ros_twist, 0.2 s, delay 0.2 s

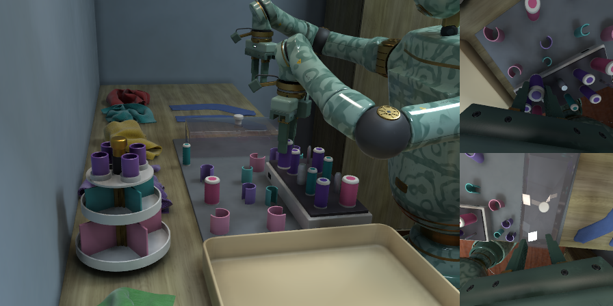R 458 -398 1022, 0 0 -100, 37 -93 0, 37. L 490 37 964, 1 0 -100, -63 -77 -1, 29. Base. Camera 797 1010 1331, -17 -92 -36, -99 16 4

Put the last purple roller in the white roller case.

right_twist: {linear: {x: 0.000, y: 0.000, z: 0.000}, angular: {x: 0.00, y: 0.00, z: 0.00}}
right_gripper: {position: 0.037}
left_twist: {linear: {x: -0.217, y: 0.000, z: 0.009}, angular: {x: 0.00, y: 0.00, z: 0.00}}
left_gripper: {position: 0.021}
cmd_vel: {linear: {x: 0.000, y: 0.000}, angular: {z: 0.00}}
